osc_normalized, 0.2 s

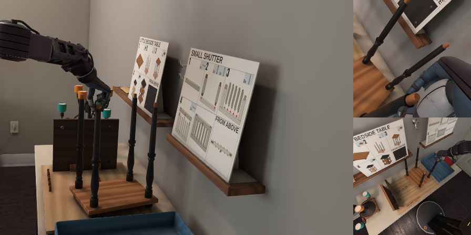R 492 -188 413, 0 0 -100, 93 37 0, 9, tips 12 24 104, 13 55 105, 5 36 55, -8 34 50, -18 34 45. Base. Camera 271 -1473 707, 36 91 -23, 93 -35 9

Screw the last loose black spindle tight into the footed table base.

[0.002, -0.007, 0.000, -0.005, -0.007, 0.511, 0.68, 0.000, -0.009, 0.001, -0.002, 0.010, 0.000, 0.000, 0.000, 0.007, 0.000, 0.000, 0.000, 0.000, 0.000, 0.000, 0.000, 0.000, 0.000]
